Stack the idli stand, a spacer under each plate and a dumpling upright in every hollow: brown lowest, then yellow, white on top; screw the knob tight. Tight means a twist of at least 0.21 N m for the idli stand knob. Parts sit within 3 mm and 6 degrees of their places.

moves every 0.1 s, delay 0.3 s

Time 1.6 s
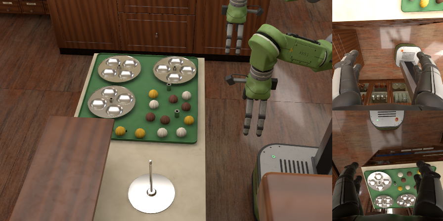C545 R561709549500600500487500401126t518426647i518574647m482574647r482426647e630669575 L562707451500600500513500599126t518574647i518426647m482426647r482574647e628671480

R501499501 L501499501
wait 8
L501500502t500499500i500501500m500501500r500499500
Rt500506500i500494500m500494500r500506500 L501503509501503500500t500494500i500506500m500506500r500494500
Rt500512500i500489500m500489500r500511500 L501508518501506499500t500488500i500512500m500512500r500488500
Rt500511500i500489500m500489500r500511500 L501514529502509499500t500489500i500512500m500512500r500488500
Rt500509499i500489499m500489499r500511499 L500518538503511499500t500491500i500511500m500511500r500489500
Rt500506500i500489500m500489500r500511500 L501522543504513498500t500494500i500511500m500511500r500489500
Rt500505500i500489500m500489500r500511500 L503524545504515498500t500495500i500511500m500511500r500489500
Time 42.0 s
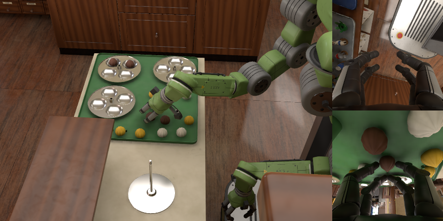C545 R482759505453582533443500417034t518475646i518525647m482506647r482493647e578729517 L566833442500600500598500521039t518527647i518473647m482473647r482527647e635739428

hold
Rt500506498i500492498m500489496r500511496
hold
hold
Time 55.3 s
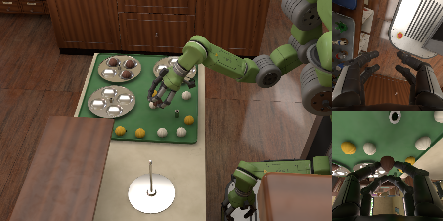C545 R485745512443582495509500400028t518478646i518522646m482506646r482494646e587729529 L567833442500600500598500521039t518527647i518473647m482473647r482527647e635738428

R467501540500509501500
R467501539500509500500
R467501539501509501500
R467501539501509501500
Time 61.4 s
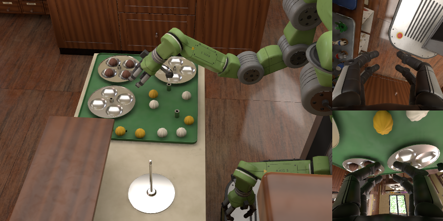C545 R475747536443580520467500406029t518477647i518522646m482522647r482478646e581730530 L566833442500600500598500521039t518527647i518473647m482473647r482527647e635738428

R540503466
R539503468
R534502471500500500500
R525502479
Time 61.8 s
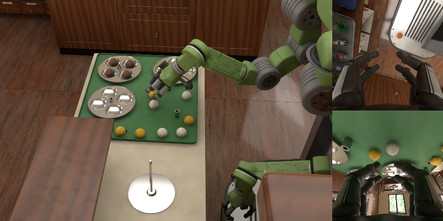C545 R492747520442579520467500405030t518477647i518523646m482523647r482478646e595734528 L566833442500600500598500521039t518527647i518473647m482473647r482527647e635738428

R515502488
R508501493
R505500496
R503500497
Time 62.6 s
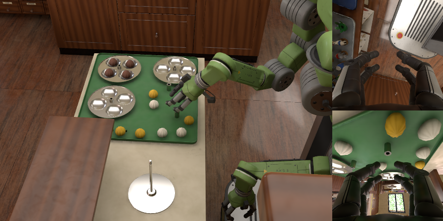C545 R506748508442579520467500405030t518477647i518523646m482523647r482478646e603734528 L567833442500600500598500521039t518527647i518473647m482473647r482527647e635738428

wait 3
R500500501
hold
R500500501
hold
hold
R500506500
R500513499501501500500
R501515500
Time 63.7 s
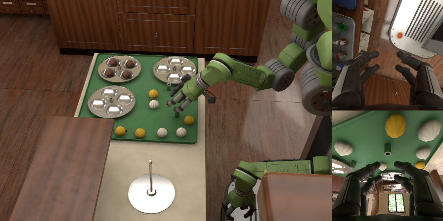C545 R507748508442579520467500405030t518477647i518523646m482523647r482478646e603734528 L567833442500600500598500521039t518527647i518473647m482473647r482527647e635738428

R501514500
R500513500
R500511500
R501507500
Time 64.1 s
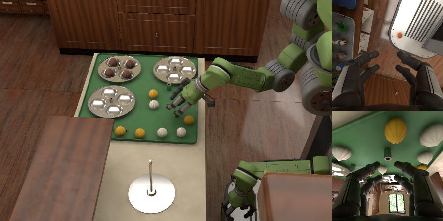C545 R507754508442579521466501406030t518477647i518523646m482523647r482478646e604736529 L567833442500600500598500521039t518527647i518473647m482473647r482527647e635738428

hold
hold
Rt500504500i500497500m500497500r500502500
Rt500506500i500495500m500495500r500505500
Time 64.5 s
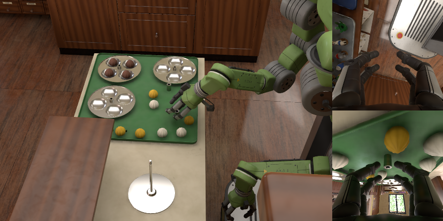C545 R507758508442579521466500406030t518477647i518523646m482523647r482478646e605737529 L567833442500600500598500521039t518527647i518473647m482473647r482527647e635738428

Rt500506500m500495500
Rt500506500i500495500m500495500r500505500
Rt500506500i500495500m500495500r500505500
Rt500506500i500495500m500495500r500505500
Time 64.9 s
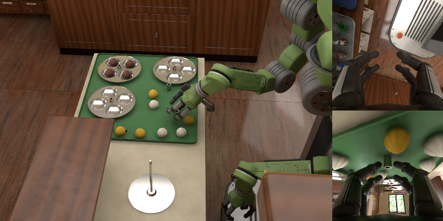C545 R507758508442579521466500406023t518481647i518520647m482520647r482480646e605737529 L567833442500600500598500521039t518527647i518473647m482473647r482527647e635738428

Rt500501499i500499500m500495500r500505500
Rt500500499m500495500r500505500
R500500501i500500499m500495500r500505500
Rm500495500r500505500
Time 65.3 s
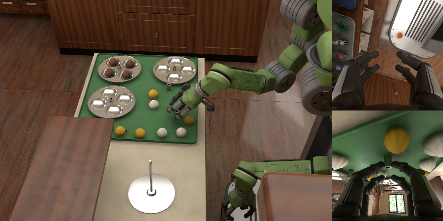C545 R507758508442579521466500406015t518486648i518517647m482514647r482487646e605737529 L567833442500600500598500521039t518527647i518473647m482473647r482527647e635738428

Rm500494500r500505500
Rm500495500r500505500
Rt500503499i500495499m500496498r500503498
Rt500507498i500490497m500492496r500507496
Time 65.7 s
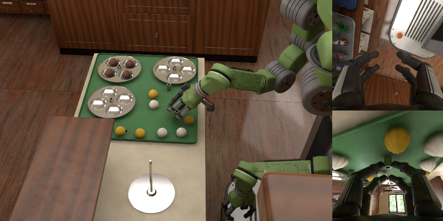C545 R506758508442579521466500406017t518485647i518517647m482509647r482491647e605737530 L567833442500600500598500521039t518527647i518473647m482473647r482527647e635738428

Rt500508497i500489496m500491495r500508495
Rt500508497r500509496
Rm500491496
hold
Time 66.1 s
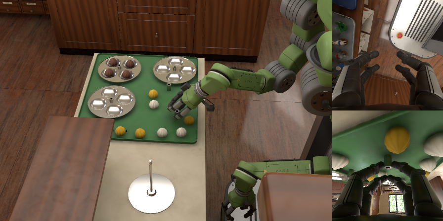C545 R506758508442579521466500406014t518486647i518516646m482506646r482493646e605737530 L567833442500600500598500521039t518527647i518473647m482473647r482527647e635738428

hold
R500490500
R500479500
R501472499
R500471498
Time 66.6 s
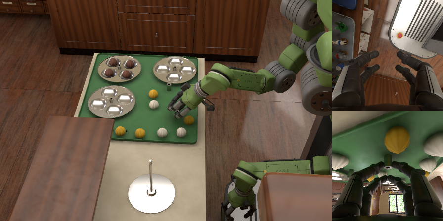C545 R506756508442579521466500406013t518487646i518516646m482505646r482494646e604737529 L567833442500600500598500521039t518527647i518473647m482473647r482527647e635738428

R498472491500499500500
R496475482
R492477469500499500500
R489479458500498500500
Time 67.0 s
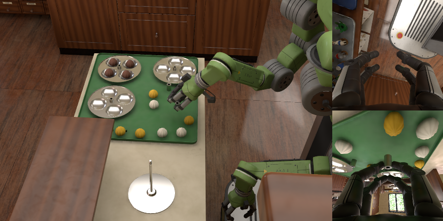C545 R506744506442579520467500406013t518487646i518516646m482505646r482494646e600733527 L567833442500600500598500521039t518527647i518473647m482473647r482527647e635738428

R488480453500498500500
R488480452500498500500
R488480452499497500500
R488480452499497501500
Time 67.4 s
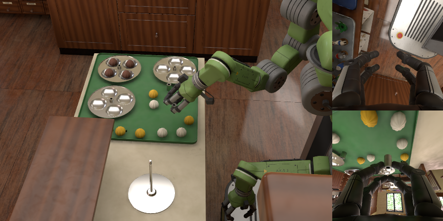C545 R502736492442579520469501405013t518487646i518516646m482505646r482494646e592728520 L567833442500600500598500521039t518527647i518473647m482473647r482527647e635738428

R488480452499497501500
R488479451499497500500e482473469 Le500501500
R488480451499496500500
R488482452499496501500
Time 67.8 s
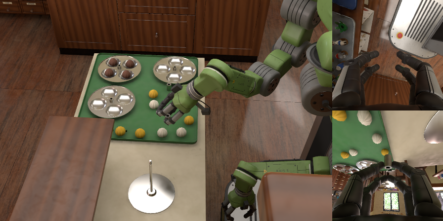C545 R496727470441579518472501404013t518487646i518516646m482505646r482494646e582720506 L566833442500600500598500521039t518527647i518473647m482473647r482527647e635738428

R488482451499497501500
R488483451499497501500
R488486453
R489489457499498500500
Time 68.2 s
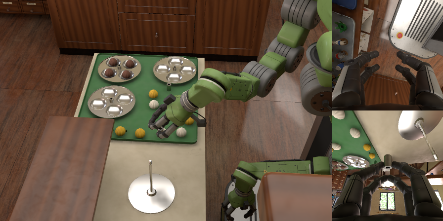C545 R490719448440579516476501403013t518487646i518516646m482505646r482494646e574707491 L567833442500600500598500521039t518527647i518473647m482473647r482527647e635738428

R493493469499498500500
R496497482498498501500
R498499491
R499499495
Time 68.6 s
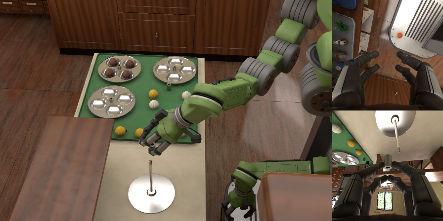C545 R484713427441579515478502403013t518487646i518516646m482505646r482494646e566690475 L566833442500600500598500521039t518527647i518473647m482473647r482527647e635738428

R500499497
R500500498500499500500
hold
hold
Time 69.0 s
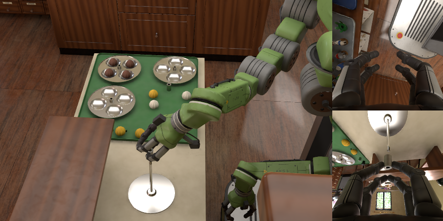C545 R483713423440579513479500402013t518487646i518516646m482505646r482494646e566688473 L566833442500600500598500521039t518527647i518473647m482473647r482527647e635738428

hold
hold
hold
R502499501
hold
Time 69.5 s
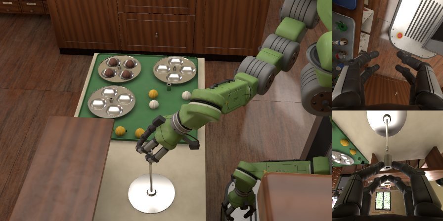C545 R483713423440579513479500402013t518487646i518516646m482505646r482494646e566688473 L566833442500600500598500521039t518527647i518473647m482473647r482527647e635738428

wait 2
R502505502
R502510503
R501509502
R500504501
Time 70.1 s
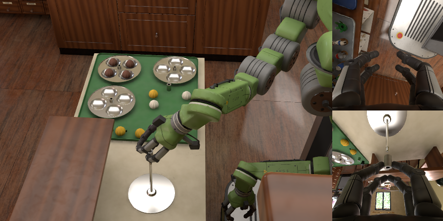C545 R484714423440579513479500402013t518487646i518516646m482505646r482494646e566689473 L566833442500600500598500521039t518527647i518473647m482473647r482527647e635738428

R501502500
hold
R503499501
R503499502
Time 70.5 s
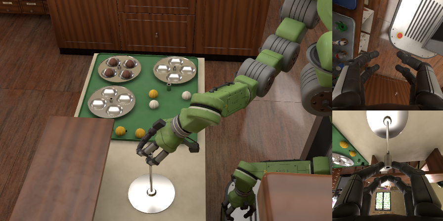C545 R483717423440579513479500402013t518487646i518516646m482505646r482494646e566691474 L566833442500600500598500521039t518527647i518473647m482473647r482527647e635738428

hold
R501500503
R500501502
R500502500
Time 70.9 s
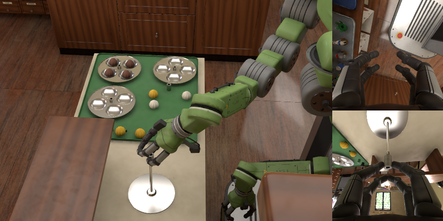C545 R484717423440579513479500402013t518487646i518516646m482505646r482494646e566692474 L566833442500600500598500521039t518527647i518473647m482473647r482527647e635738428

hold
hold
hold
R502507501
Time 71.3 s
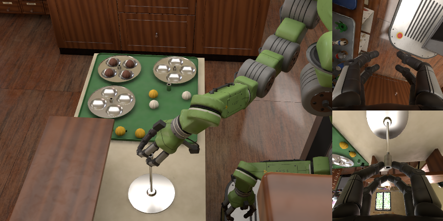C545 R483718423440579513479500402013t518487646i518516646m482505646r482494646e566692474 L566833442500600500598500521039t518527647i518473647m482473647r482527647e635738428

R501516501
R501524501
R501528501
R501531501
R501531501
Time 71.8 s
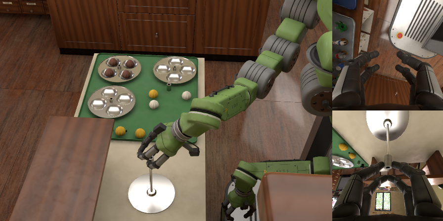C545 R484723423440579513479501402013t518487646i518516646m482505646r482494646e567696474 L566833442500600500598500521039t518527647i518473647m482473647r482527647e635738428

R501531501
R501531501
R502531501
R502529501
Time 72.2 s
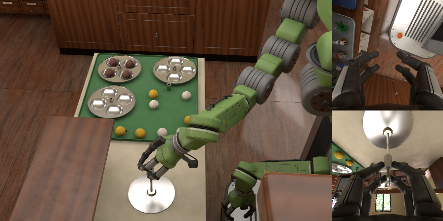C545 R483737423440579513479501402013t518487646i518516646m482505646r482494646e568702476 L566833442500600500598500521039t518527647i518473647m482473647r482527647e635738428

R501524501
R501517501
R501511501
R501507501t500506498i500493498m500494497r500507497
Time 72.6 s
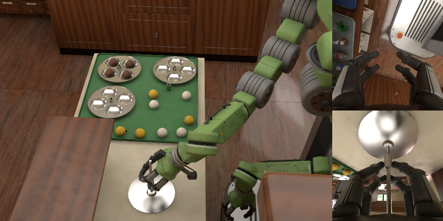C545 R484751423440579513479501402013t518487646i518516646m482505646r482494646e568707476 L566833442500600500598500521039t518527647i518473647m482473647r482527647e635738428

R501503501t500502499i500498499m500498499r500502499
Rt500499500i500501500m500501500r500499500
Ri500501500m500501500
Rt500498500i500502500m500502500r500498500
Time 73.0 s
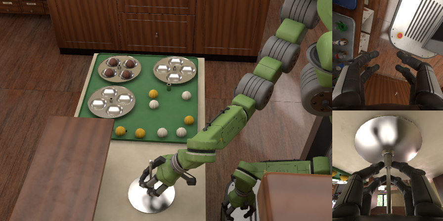C545 R484756423440579513479500402013t518487646i518516646m482506646r482494646e568708477 L566833442500600500598500521039t518527647i518473647m482473647r482527647e635738428

Rt500497500i500502500m500502500r500498500
Rt500494500i500506500m500507500r500492500
Ri500506500m500512500r500488500
Ri500504500m500511500
Ri500500501m500508500r500493501
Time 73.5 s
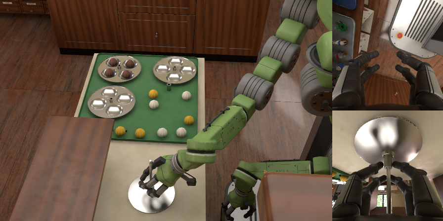C545 R484756423440579513479500402021t518482647i518520646m482509646r482490646e568708477 L566833442500600500598500521039t518527647i518473647m482473647r482527647e635738428

Ri500498500
hold
hold
R501489501t500497500i500502500m500504500r500496500
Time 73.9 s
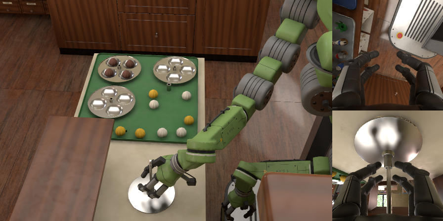C545 R484756423440579513479500402028t518479647i518523647m482520646r482480646e568708477 L566833442500600500598500521039t518527647i518473647m482473647r482527647e635738428

R501477501t501500500i500499500m500501500r500499500
R501466501
R501458501t500501500m500498500r500502500
R501452501e498477496 Le500501500
R501451500r500501500
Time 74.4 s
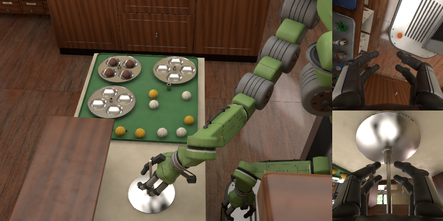C545 R484750423440579513480500402028t519478647i518522646m482523646r482477647e568706476 L566833442500600500598500521039t518527647i518473647m482473647r482527647e635738428

R501451501
R501451502
R499456510500501500500
R496463521500502500500
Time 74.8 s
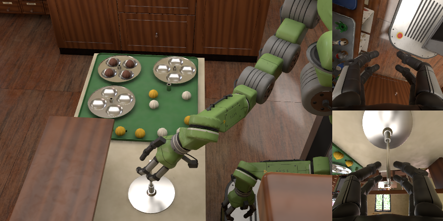C545 R484732423440579512480500402026t518479647i518521646m482521646r482479647e567699475 L566833442500600500598500521039t518527647i518473647m482473647r482527647e635738428

R493479536500502500500
R490494548500503500500
R488504553501503500500
R488508553501503500500
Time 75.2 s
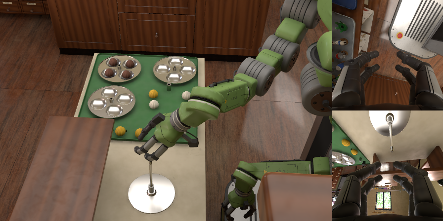C545 R482711429440579513478500402026t518479647i518521646m482521646r482479647e565692478 L566833442500600500598500521039t518527647i518473647m482473647r482527647e635739428

R488510552501503500500e499517528 Le500501500
R488511552501504500500
R489513551500505500500
R489513551500505500500
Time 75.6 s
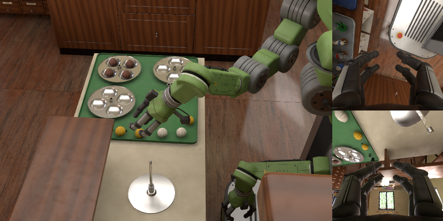C545 R477713452440579515475500403026t518479647i518521646m482521646r482479647e564701491 L566833442500600500598500521039t518527647i518473647m482473647r482527647e635739428

R488513551501504500500
R488513551501504500500
R489513550500504500500
R489513551500504500500
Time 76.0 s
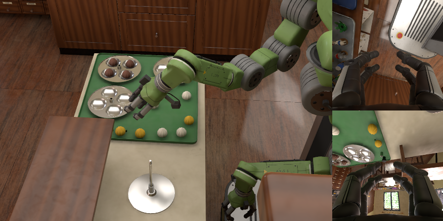C545 R472718472441579518470499405026t518479647i518521646m482521646r482479647e564707499 L567833442500600500598500521039t518527647i518473647m482473647r482527647e635739428

R489513551500504500500
R489513550500504500500
R489513550501504500500
R490513550501503500500
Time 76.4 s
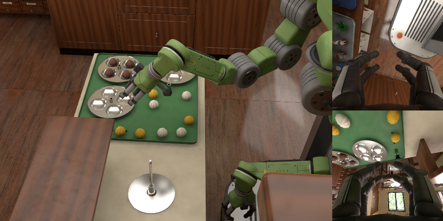C545 R466725497442579522464500407026t518479647i518521646m482521646r482479647e563714512 L566833442500600500598500521039t518527647i518473647m482473647r482527647e635739428

R490513550500503501500
R489513550500504501500
R489513550500504500500
R489513550500503500500
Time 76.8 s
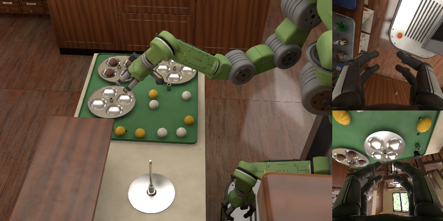C545 R461731519444579525459500409026t518479647i518521646m482521646r482479647e562718522 L566833442500600500598500521039t518527647i518473647m482473647r482527647e635739428

R489513550501503501500e496499519 Le500501500
R489513550501503501500
R489512549500503500500
R489512549500504500500
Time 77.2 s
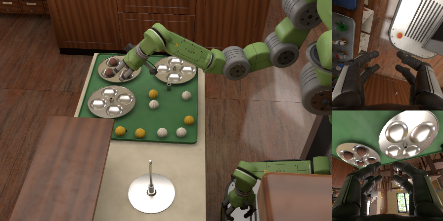C545 R457737539445579528455500411026t518479647i518521646m482521646r482479647e560720528 L566833442500600500598500521039t518527647i518473647m482473647r482527647e635739428

R489512547500504501500
R491511542500503501500
R494507530
R497503518
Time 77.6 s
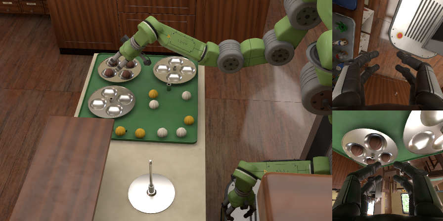C545 R451743561447579531450500413026t518479647i518521646m482521646r482479647e557719537 L566833442500600500598500521039t518527647i518473647m482473647r482527647e635739428

R499501510
R499501505500501500500
R500500503
hold
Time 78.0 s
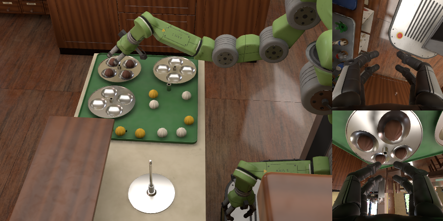C545 R448747576447579532448500415026t518479647i518521646m482521646r482479647e555717543 L566833442500600500598500521039t518527647i518473647m482473647r482527647e635739428

hold
R500499500
hold
hold
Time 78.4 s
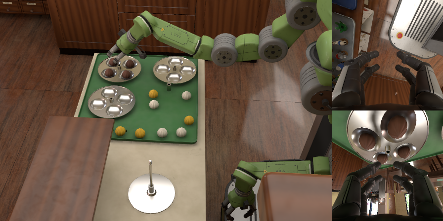C545 R448747577448579532447500415026t518479647i518521646m482521646r482479647e554717544 L566833442500600500598500521039t518527647i518473647m482473647r482527647e635739428

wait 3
R501500499
hold
R501499499
hold
hold
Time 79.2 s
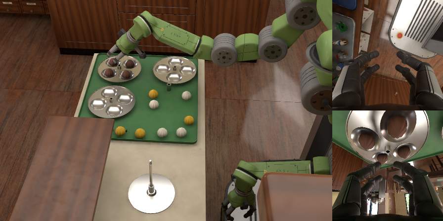C545 R448747577448579532447500415026t518479647i518521646m482521646r482479647e554717544 L566833442500600500598500521039t518527647i518473647m482473647r482527647e635739428

R501506499
R501512499
R501515499
R501514500
R501513500
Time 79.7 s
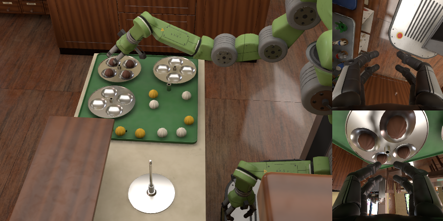C545 R448749577448579532447500415026t518479647i518521646m482521646r482479647e554718544 L566833442500600500598500521039t518527647i518473647m482473647r482527647e635739428

R501511500501499501500
hold
R501501500500500500500
hold
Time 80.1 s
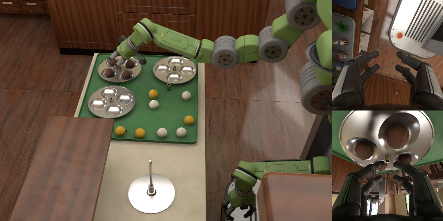C545 R448755577448579532447500415026t518479647i518521646m482521646r482479647e555720543 L566833442500600500598500521039t518527647i518473647m482473647r482527647e635739428

Rt500503500i500498500m500498500r500503500
Rt500505500i500496500m500496500r500505500
Rt500505500i500496500r500505500
Rt500505500i500496500m500496500r500505500
